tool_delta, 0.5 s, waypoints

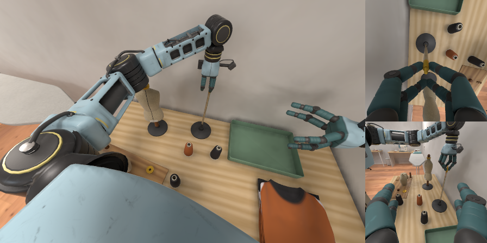R 339 306 205, -89 22 40, 41 -3 91, 112, tips 19 -66 131, 19 66 131, -19 66 131, -19 -66 131. L 108 364 448, 0 100 -1, -16 -1 -99, 6, tips 19 11 130, 19 -11 131, -19 -4 129, -19 7 129. Base. Head 29 54. Camera 730, 0 81 58, 100 0 0

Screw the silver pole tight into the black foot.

R500500500 L512482500499500639494t500485493i500523488m500519489r500481490 B500500500 E504501
